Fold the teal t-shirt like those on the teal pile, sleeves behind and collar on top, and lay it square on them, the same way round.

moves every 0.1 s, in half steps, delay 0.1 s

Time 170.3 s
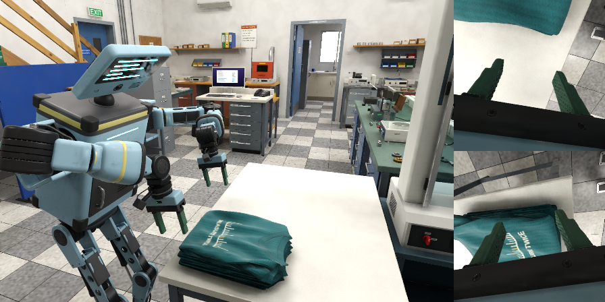C519 R459631438520598496408520534070e398546389 L490631522518598490408520534070e481571604

R560514471505498502500 L566516488496500506500
R561518468506500504500 L568518487497500508500
R563522468508500503500 L569520484498502507500
R563524469508498503500 L569526484498502507500
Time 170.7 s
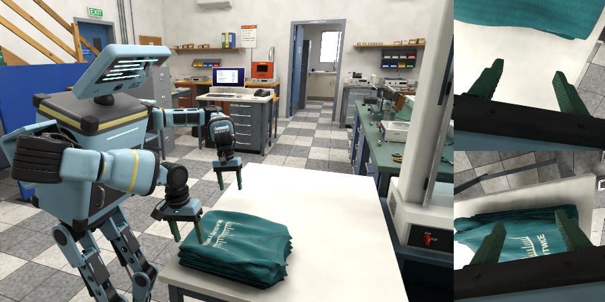C519 R472634432517599500407516534070e402551390 L504635519512598488407516533070e482574601

R563526469507498502500 L568528483496500506500
R562532472505500502500 L566534483496500506500e508514465
R561534475506500504500 L565538484496502506500
R559538475506500504500 L560542484498500505500
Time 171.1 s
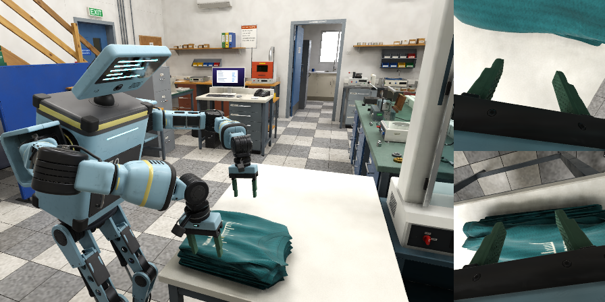C519 R486641426514599506407512534070e409559393 L519642515507599485407511534070e483578594

R555540477507500502500 L554546484498500505500
R550544479 L550548485497500503500
R549544481504500500500 L546548487497500503500
R546544485 L542548486499500503500
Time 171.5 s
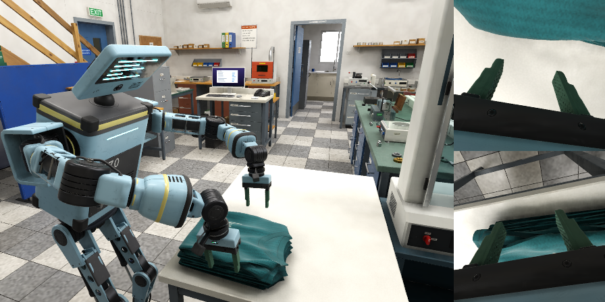C519 R497649421512599510406508534070e418569400 L530652512502599483406508534070e485583584

R542542486503500501500 L537548486499500503500
R538538488503500501500 L534544487499500503500
R534536487503500501500 L532540490499500503500
R530532489503500501500 L526536490
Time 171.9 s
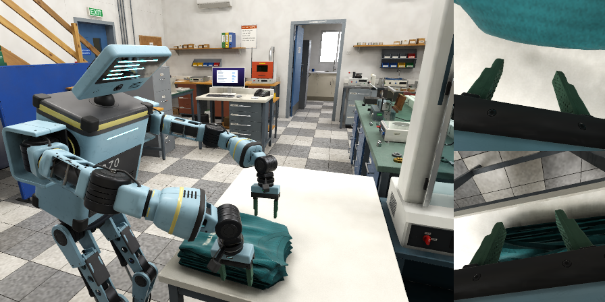C519 R506658418511599513406506534070e426579410 L538662509499598482406506534070e484590571

R524528491 L521532492498500501500
R514516497 L513518495
hold
hold
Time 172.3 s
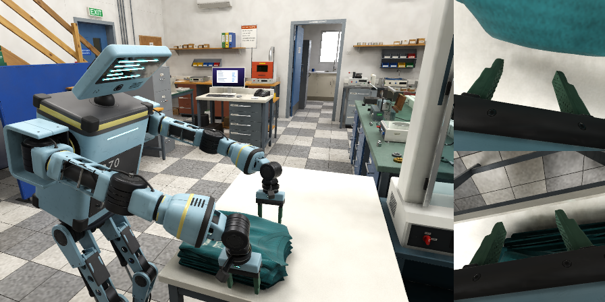C519 R511663417510598514406505534070e431588422 L542667507498598481406505534070e481593560

R499500498500500500500
hold
hold
hold
R500498504 L495500498494500502500
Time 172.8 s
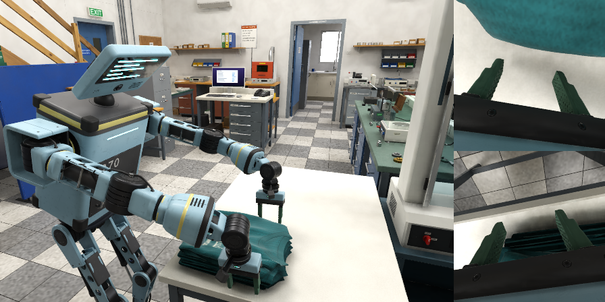C519 R511663417510598514406505534070e432588423 L542667507499598481406505534070e481593560

R501498508 L490500495488500502500
R500500511 L489502494486500503500
R500500511 L489502494486502503500
R501498508 L488500492484502504500
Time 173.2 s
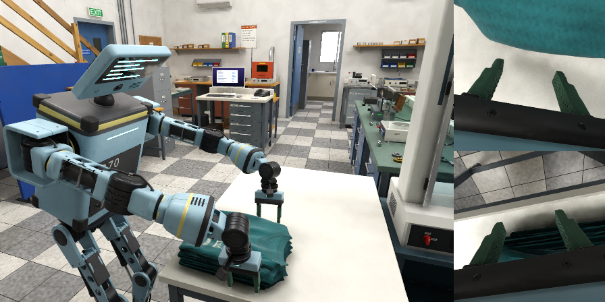C519 R511663419510598514406505534070e431587422 L540667507497597475406506534070e482594564

R504496509 L488498490482500505500
R502496512 L490500491483500506500
R502498512 L492498490487502505500
R502498510 L494498489491502504500
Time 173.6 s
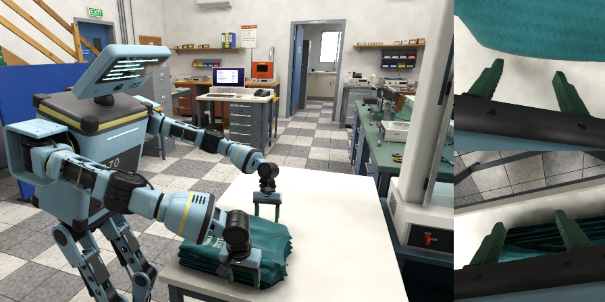C519 R511662421510598514406505534070e431587422 L538667505494593464406507534070e482597569

R502498510 L493498488491500504500
R503496507 L494498489494500502500e502496499
R504496509 L496494491e502492499
R504496509 L498492490
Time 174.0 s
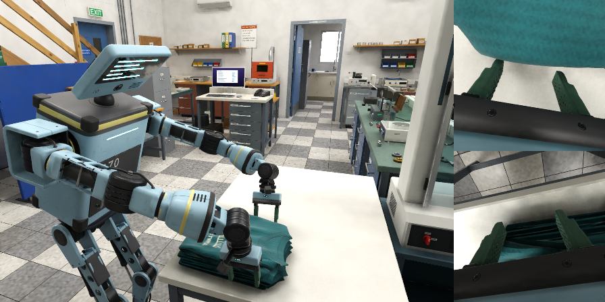C519 R511662423510598514406505534070e432586422 L537666502491590458406507534070e481598570

R503498507 L496494491
R502494506 L497490493
R503494507 L498490494
R503496507 L498492494
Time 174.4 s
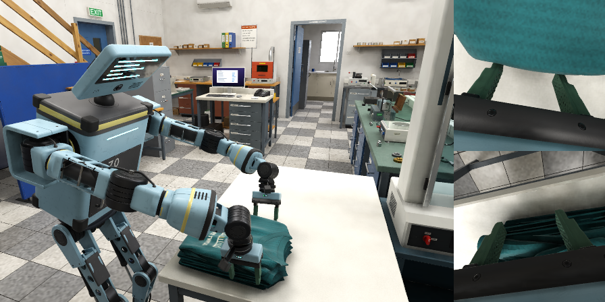C519 R512661425510598514406505534070e432585423 L536665500491590458406507534070e482597569

R503498507 L497492493
R502496506 L497490493
R502494506 L498490494502500499500
R502494506 L498492494504500499500
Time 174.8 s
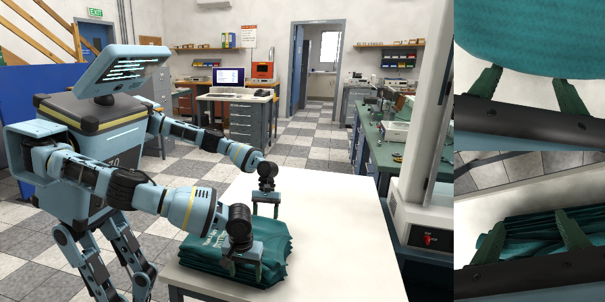C519 R512660426510598514406505534070e432585423 L535663499491590458406507534070e482596569

R503496507 L498492494504500499500
R503496507 L497492493504500499500
R502496506 L498492494504500499500
R502498506 L497492493506500498500
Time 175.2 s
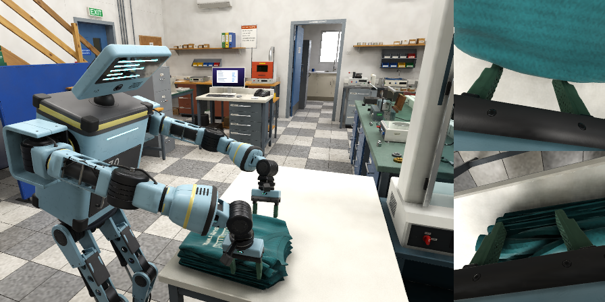C519 R513659427510598514406505534070e433584424 L535661498493592460406507534070e482594569

R502498506 L497492493506500498500
R502498506 L497492493506500498500
R502498506 L497494493506498498500
R502500506 L497494493507498497500
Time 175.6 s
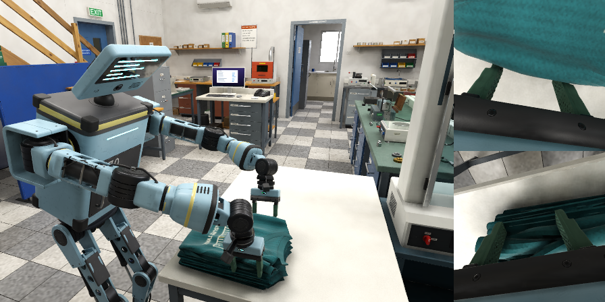C519 R513658429510598514406505534070e433584425 L535659496494593464406507534070e483593568

R502500506 L497496493509500496500
R500500506 L496496491509500496500
R502500506 L497498493510500498500
R501500504 L497498493512500498500
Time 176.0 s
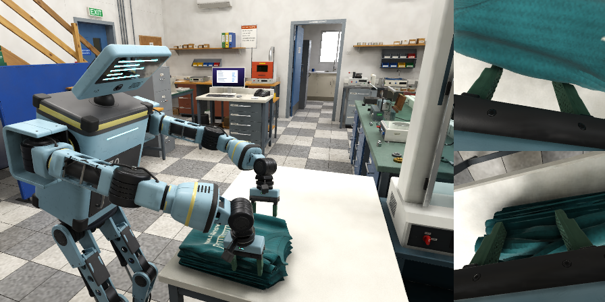C519 R514658430510598514406505534070e433584425 L534658495497595470406507534070e483591565

R502502506 L499498492513498495500
hold
hold
hold
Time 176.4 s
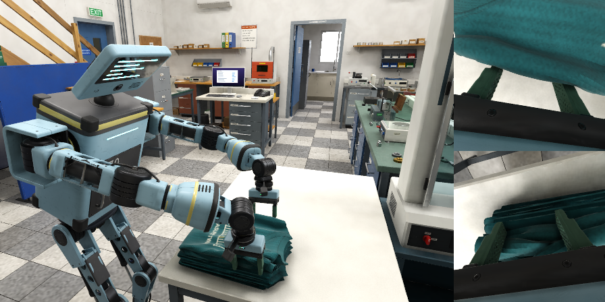C519 R514658431510598514406505534070e434584426 L534658493499597477406507534070e483589561

hold
hold
R498498494 L502500506
R495498487 L503500514
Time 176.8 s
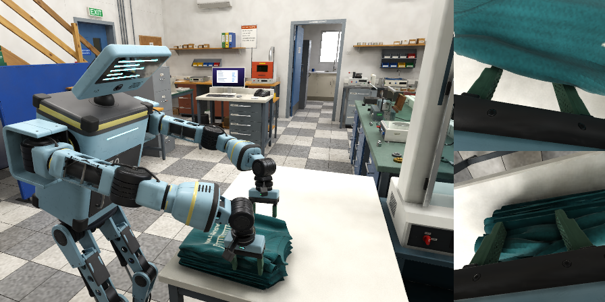C519 R514658431510598514406505534070e434584426 L534658493499597477406507534070e483589561

R493498481 L505500519
R493500481 L508500521
R491498478 L509500524
R491498476 L511500528
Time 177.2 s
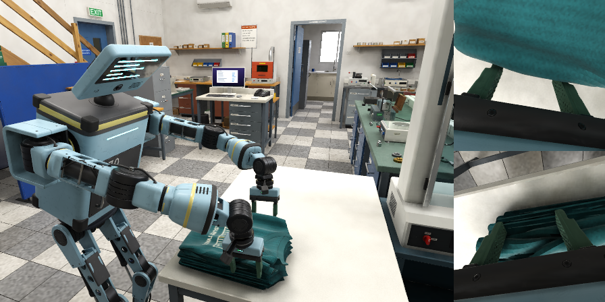C519 R513658427510598514406505534070e433584423 L535658497499597477406507534070e483589564

R491498476 L511498528e505492519
R491498476 L511498528
R491496476 L509498524
R491496478 L507498523
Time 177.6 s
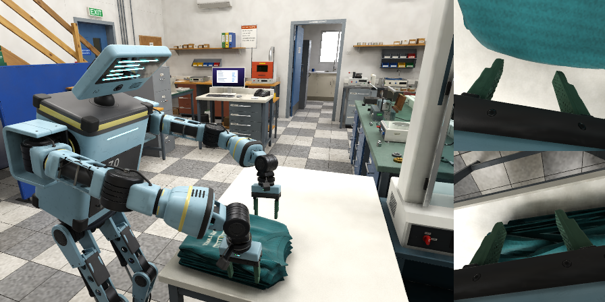C519 R511657421510598514406505534070e431583419 L537658503499597477406507534070e484588568

R493498481 L508498521
R494500485 L506500517
hold
hold
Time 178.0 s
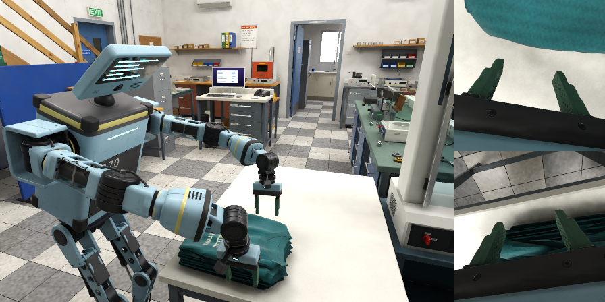C519 R509657418511598514406505534070e429583416 L539657508499597477406507534070e484588571

hold
R495484498498500501540 L497484503504500499540
R489466498496500501500e488462475 L493466509506500498500
R483450496496500501500 L492452512506500498500
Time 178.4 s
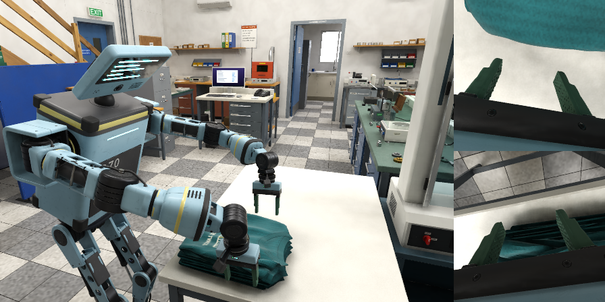C519 R509655417510599513406505534080e429582415 L538655508500598479406507534081e484588572

R480448497496500501500 L489450515506500498500
R475444497494500502500 L485444516507500497500
R471440498493500503500 L481440518507500497500e503460531
R464438501493500503500 L476440520507500497500e501458532
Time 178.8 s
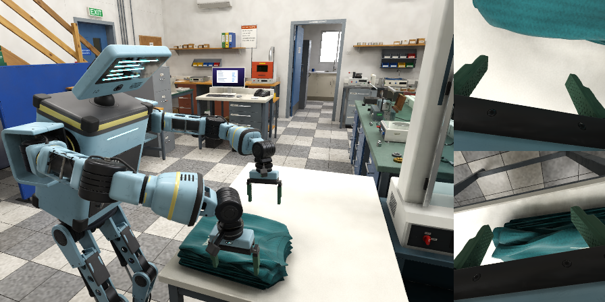C519 R504643417509599509406505534110e424571408 L535644511502599484406507534110e485582578

R458440503494500502500 L471442524508498499500
R451444506496502501500 L463444527508498499500
R445448508496502501500 L455448528506500500500
R438452511496500501500 L447452531504500499500
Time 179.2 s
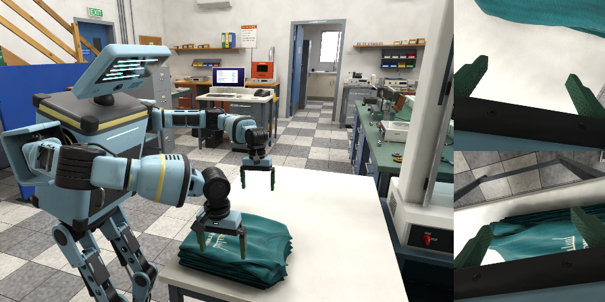C519 R494631417508600505406506535110e417560400 L528631517504599489406507534110e485574586

R432458513496500501500 L444458532504500499500
R428464514496500501500e451458472 L440464534506500500500
R429468516497500503500 L437466532506500500500e487476545
R429472516497500503500 L437472532e485478544
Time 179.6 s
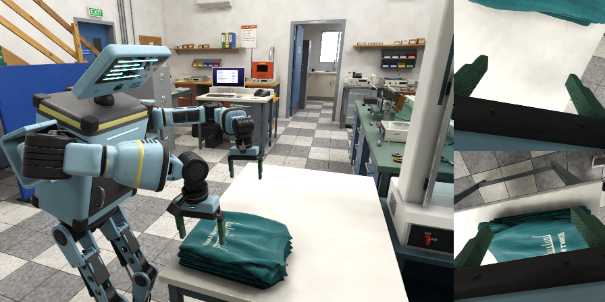C519 R479622420508600501406507534110e406551393 L516622524505600493406507534110e483569597

R432474517496500501500 L441474531504500500500
R437480515496500501500 L445480530504500500500
R441486514 L448484526504500500500
R449486513498500501500 L455486522
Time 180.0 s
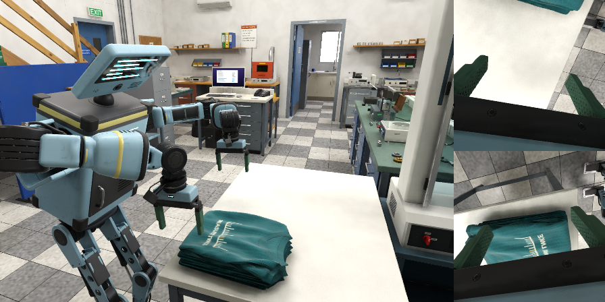C519 R465617423507600499406507534110e396545388 L503617530506600496406507534110e480565606

R459488511498500501500 L464488518502500499500
R477494507 L479492512
R492498501
hold
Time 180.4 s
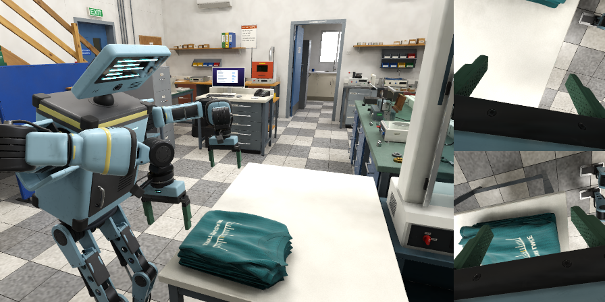C519 R458615425507600498406507534110e390544386 L497615534507600497406508534110e478564611

hold
hold
hold
hold
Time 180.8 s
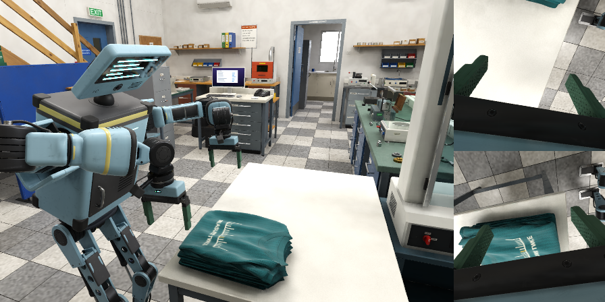C519 R458615425507600498406507534110e390544386 L497615534507600497406507534110e478564611

hold
hold
hold
hold
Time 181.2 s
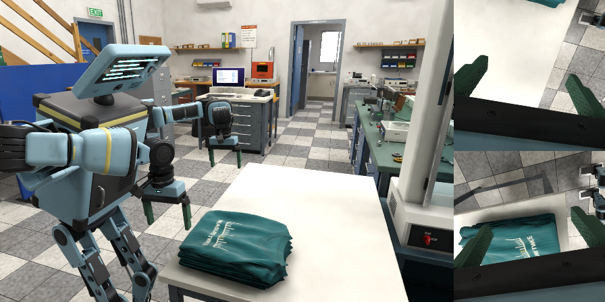C519 R458615425507600498406507534110e390544386 L497615534506600497406507534110e478564610

hold
hold
hold
hold
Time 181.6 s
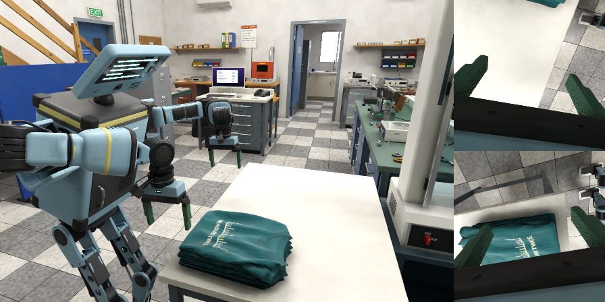C519 R458615425507600498406507534110e390544386 L497615534506600497406507534110e478564610

done
